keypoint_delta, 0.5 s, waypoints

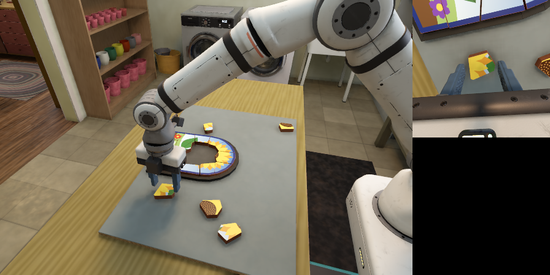R -109 492 456, 0 100 1, 94 0 -34, 53. Camera 539, 0 60 80, 100 1 0

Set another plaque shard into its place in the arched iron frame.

R499504496501499503499499497
